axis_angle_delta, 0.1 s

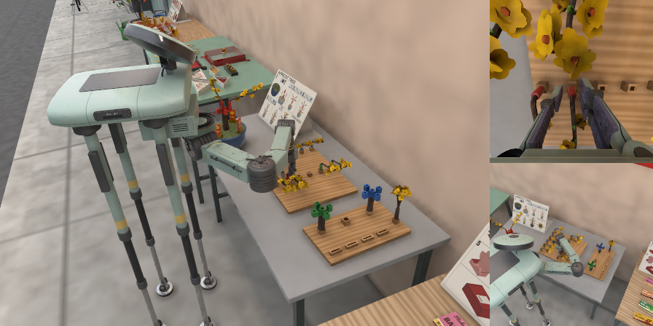R 569 53 62, 0 3 -100, 96 28 1, 30. Base. Camera 372 -1325 1070, 1 83 -56, 99 -7 -8

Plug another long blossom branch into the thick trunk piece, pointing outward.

position: 0.0 0.0 0.0; gripper: 0.0
base: 0.0 0.0 0.0
